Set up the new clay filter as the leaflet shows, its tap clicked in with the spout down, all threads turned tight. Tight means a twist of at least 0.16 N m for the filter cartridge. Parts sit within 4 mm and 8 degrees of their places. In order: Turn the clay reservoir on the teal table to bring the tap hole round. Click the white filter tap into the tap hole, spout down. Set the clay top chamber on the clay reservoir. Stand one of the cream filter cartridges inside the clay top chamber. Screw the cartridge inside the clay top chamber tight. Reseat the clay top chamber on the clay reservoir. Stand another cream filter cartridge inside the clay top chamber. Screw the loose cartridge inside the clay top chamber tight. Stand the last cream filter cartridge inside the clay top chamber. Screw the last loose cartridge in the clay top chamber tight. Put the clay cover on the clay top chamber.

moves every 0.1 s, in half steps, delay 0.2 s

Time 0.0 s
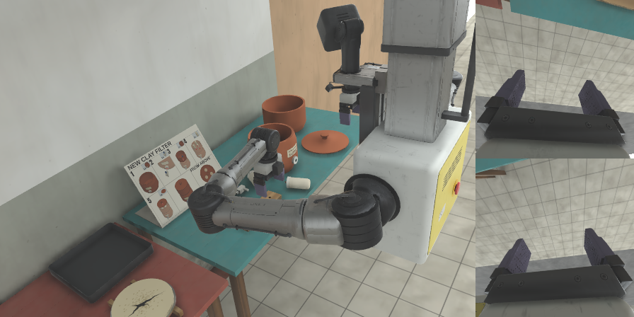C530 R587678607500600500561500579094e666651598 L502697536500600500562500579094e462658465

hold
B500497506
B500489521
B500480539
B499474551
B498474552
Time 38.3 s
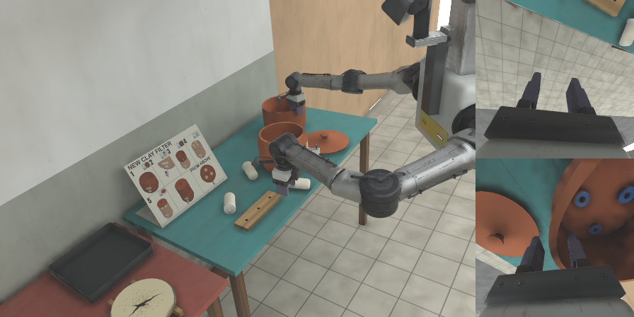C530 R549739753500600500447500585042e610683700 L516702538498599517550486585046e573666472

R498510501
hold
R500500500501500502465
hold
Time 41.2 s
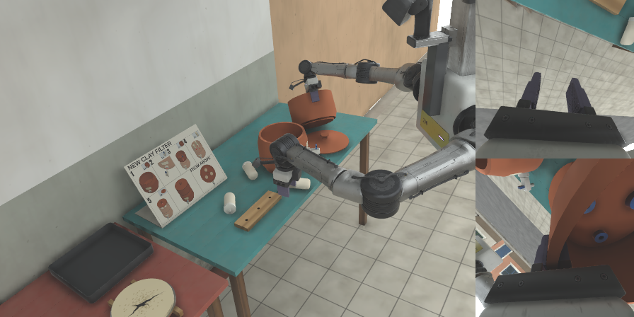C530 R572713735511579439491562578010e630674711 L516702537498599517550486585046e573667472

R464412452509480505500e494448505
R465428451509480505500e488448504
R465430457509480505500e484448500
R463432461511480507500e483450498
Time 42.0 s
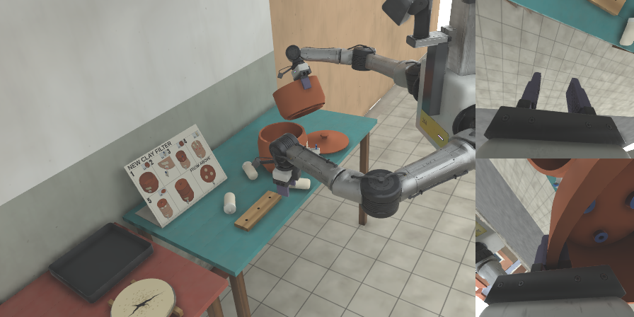C530 R559685713525581446467559573010e622654711 L516702538498599517550486585046e573666472

R446430443510472510500e452432472
R443432440510468510500e445432465
R439438438512466511500e442434457
R437446435514466511500e438442453
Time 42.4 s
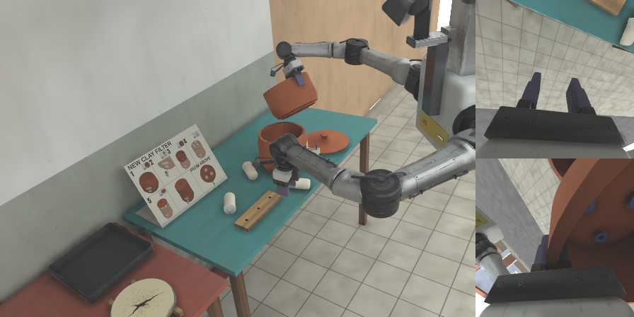C530 R551677702533581451455559567010e614645707 L516702538498599517550486585046e573666472

R438454434514466511500e439448447
R443466433513466513500e441456447
R446476433510468512500e448472449
R456484446509474511500e459482459
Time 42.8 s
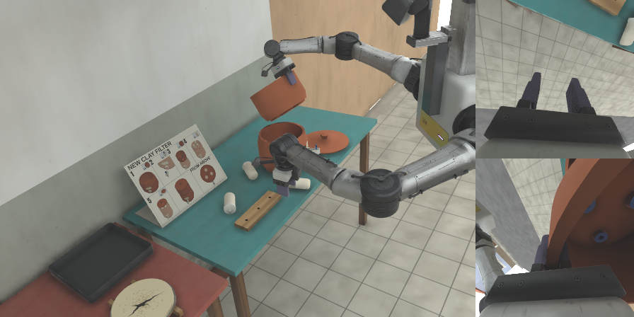C530 R540669688542583464438555555010e601635698 L516702538498599517550486585046e573666472

R467488465508482509500e472488472
R480488485508492509500e487488487
R487486500508498509500e497490497
Re500486497
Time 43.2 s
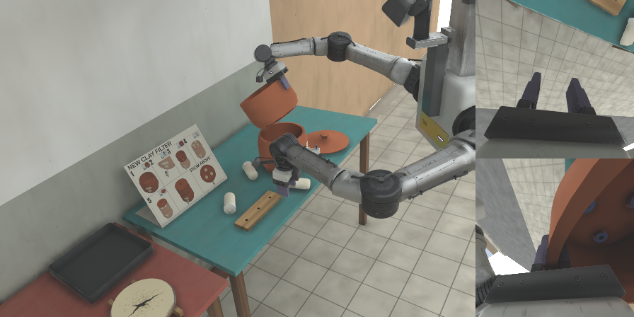C530 R532668674547584474426554541010e591632688 L516702538498599517550486585046e573666472

Re502486499
R489484506507500512500e505488503
R491484505506500513500
Re505490503
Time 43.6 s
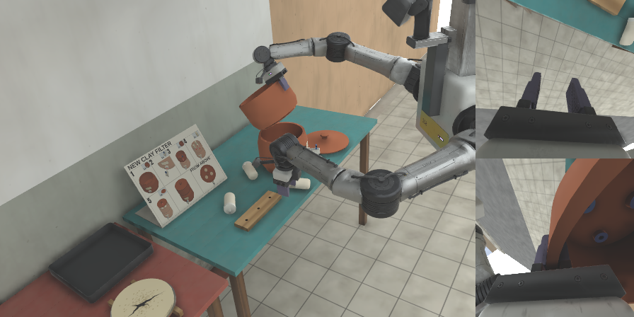C530 R532668674547584475426554541010e591632688 L516702538498599517550486585046e573666472

R491486508504500512500
R488494510
R486504509504498512500
R486510509503498510500
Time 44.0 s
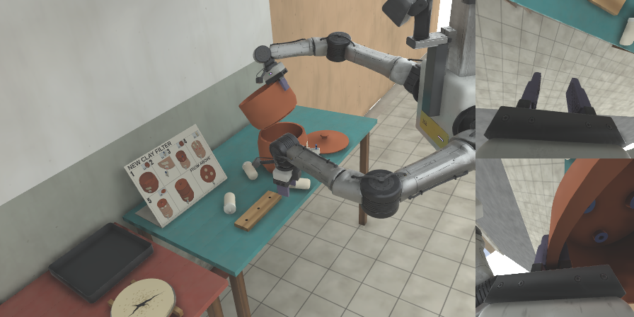C530 R532669674546585474425553541010e591632688 L516702538498599517550486585046e573666472

R489510506503498510500
R494508505504500512500e505498509
R503506500508500516500e516494520
R510506497512500521500e528492531
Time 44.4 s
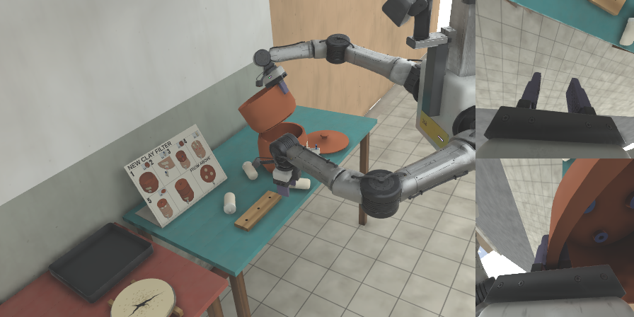C530 R531673675546585474424552539010e591635688 L516702538498599517550486585046e573667472

R516506492513500523500e535490536
R518508490512500524500e538492536
R518512490512500524500e535494533
R519512492512500524500e535498531
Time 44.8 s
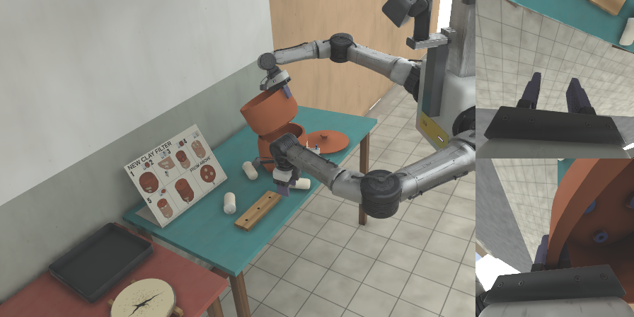C530 R534678673540589478421546541010e596635693 L516702538498599517550486585046e573667472

R519514492512500524500e533502527
R519516492512500524500e532506526
R516516492512500524500e528504521
R515516493515500524500e529504520
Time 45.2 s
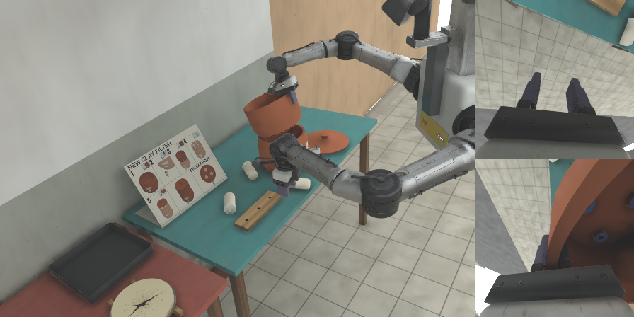C530 R539684670529594483417533544010e604636700 L516702538498599517550486585046e573666472

R515518493513500525500e528508518
R513518494513500525500e527508517
R512518496512498524500e525510515
R510520497513498523500e520510512
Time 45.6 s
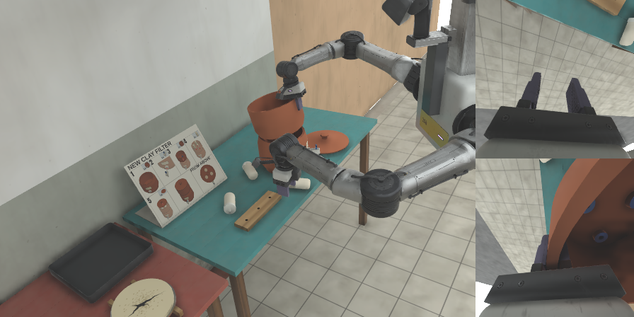C530 R544691668517598490414520546010e611638704 L516702538498599517550486585046e573666472

R509516498512500521500e519508510
R506512498511500520500e514506507
R503506500508500516500e508506504
R503504500508498516500
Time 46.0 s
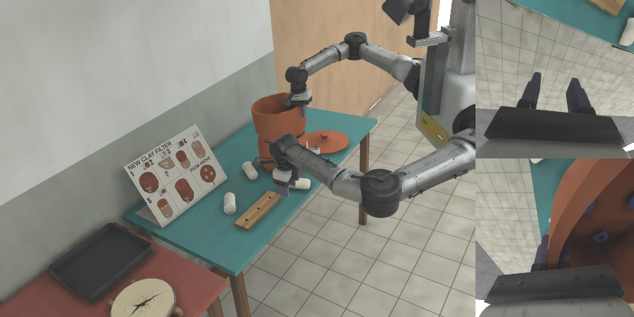C530 R547698666505600496412506547010e616641707 L516702538498599517550486585046e573666472

R501502502507498515500
R498496501
hold
hold
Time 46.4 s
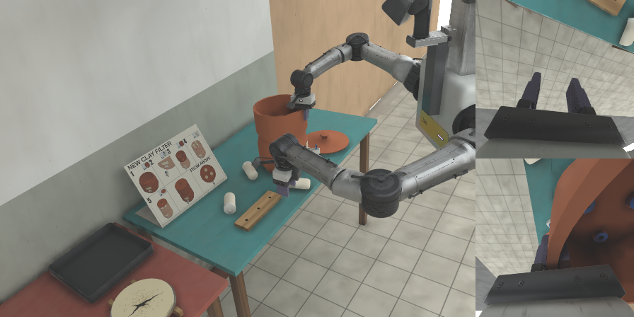C530 R549702665499600499412500547010e617642708 L516702538498599517550486585046e573666472

R497492503508500509512
R497502503500498500500
hold
hold
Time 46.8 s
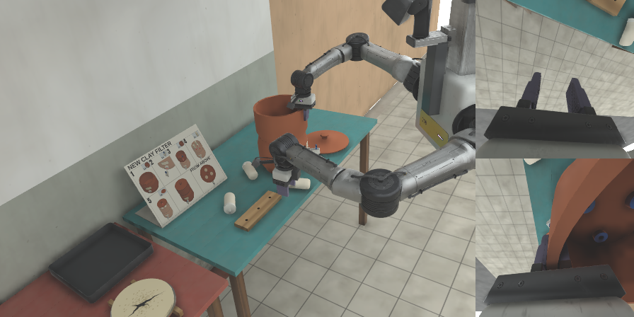C530 R549701665499600498412500547012e617642708 L516702538498599517550486585046e573666472

R503504500504500502520 L502500499500500500518
R503494500 L511500501
R501480502 L522498505
R501456502 L550498511
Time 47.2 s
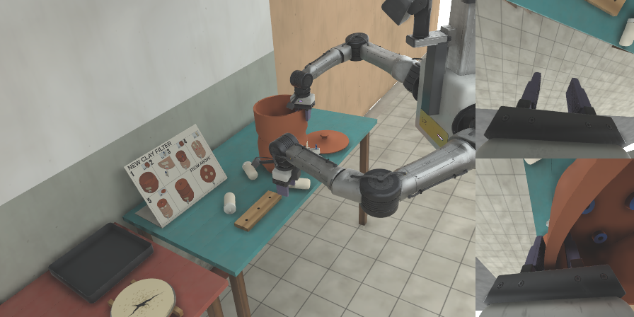C530 R548702665500600498411501546035e617642708 L516702538498599517550486585046e573666472

R501432502 L582500515
R501410502e506472498 L603500519
R501398502e503466495 L606500519
R500404500e503468495 L588500516
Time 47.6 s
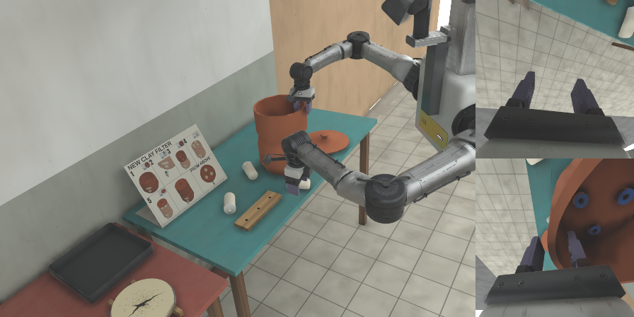C530 R549689666500600499411500546042e618639708 L531702541498599517550487585064e576668465

R500422500 L561500512
R499452498 L533498506
hold
R500496500 L503500500
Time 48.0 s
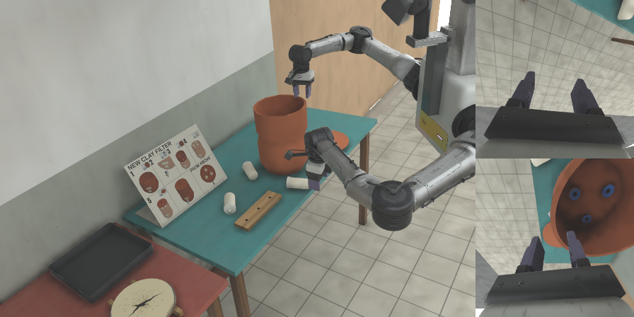C530 R549672666500600499411500546042e619634707 L545702543498599517550487585064e578670462

hold
hold
B500500498
B500500493
B501501486
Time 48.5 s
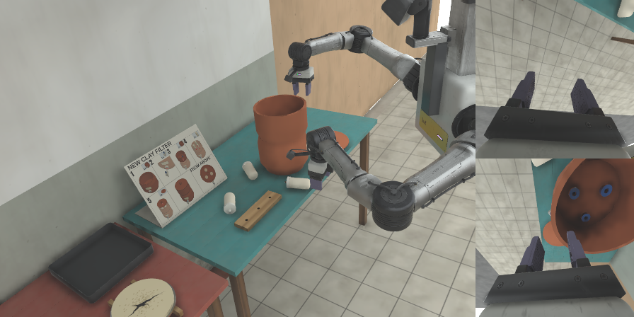C530 R549672666500600499411500546042e619633707 L545702543498599517550486585064e578670462

B501502479
R498500501 B502502472
B502502465
B502503458
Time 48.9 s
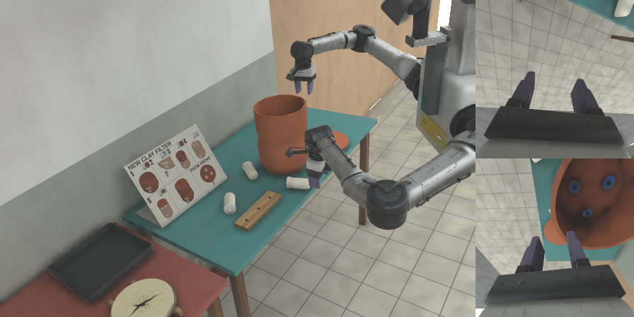C530 R553672670500600499413500550042e626633709 L544702548499599517554486583064e572670466

B503504452
B503505446
B503506440
B503506435
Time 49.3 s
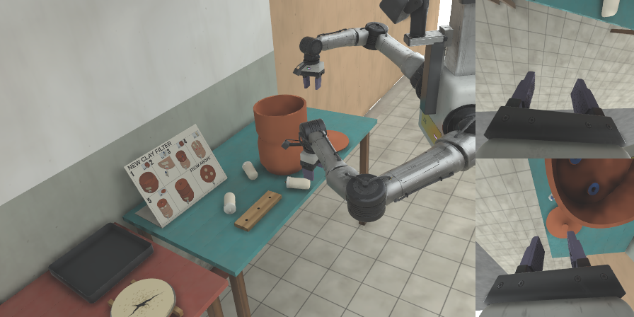C530 R564672681500600499419500559042e639634712 L542702561501599517563486577064e563670475

B504506430
B503507426
B503508423
B503509419
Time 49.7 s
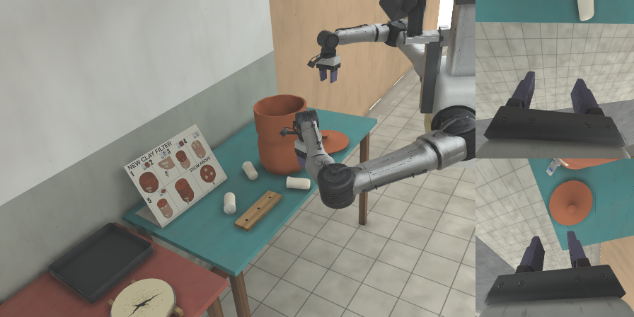C530 R585672696499600499431500573042e665634712 L542702581504599517576486564064e546670493

B503510416
B502510414
B501510413
B500511411
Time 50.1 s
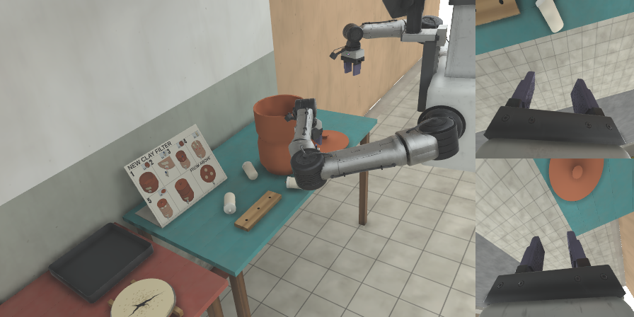C530 R616672707499600499450500587042e697634705 L547702606508599515588486545064e531670519

B500511411
B500511411
B499511412
B498510413
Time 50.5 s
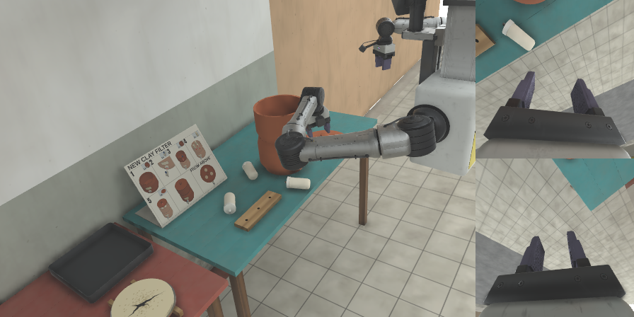C530 R657672710499600499476500597042e738634682 L562702632512599512597486518064e522670558

B497509415
B497509418
B497509421
B496508424
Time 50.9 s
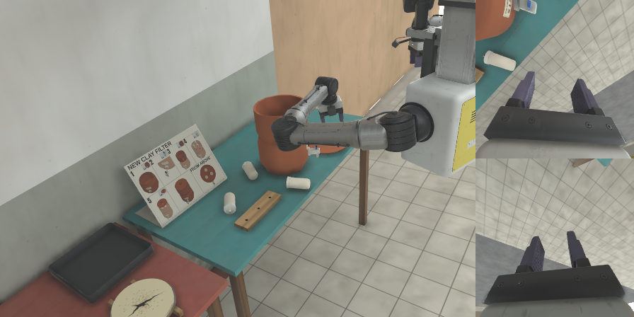C530 R688672704499600500498500600042e759634662 L579702649514599510599486496064e524670581

B496506428
B497506433
B497505438
B496504444
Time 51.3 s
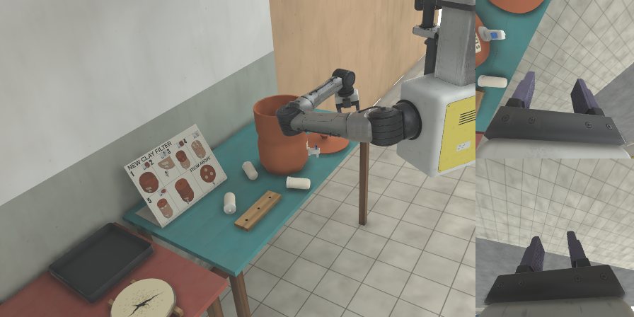C530 R719672691499600500520500598042e778634635 L600702661516599506596486475064e531670606

B496504450
B497504456
B498503462
B498502468
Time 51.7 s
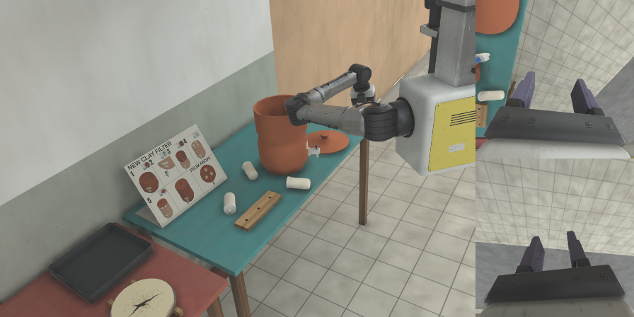C530 R740672676499600500536500593042e789634611 L619702666517599504590486459064e541670624

B498501475
B499501483
B500501491
hold
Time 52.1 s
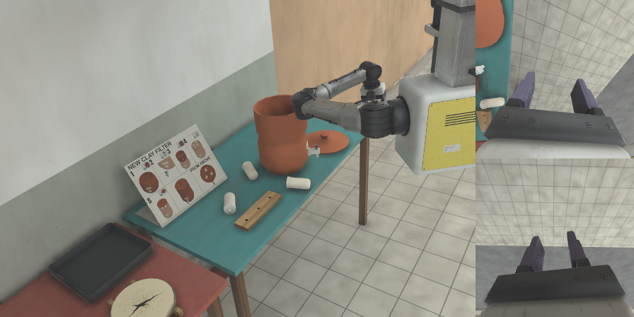C530 R752672667499600500545500589042e794633597 L629702668517599502586486451064e548670634

hold
hold
hold
hold
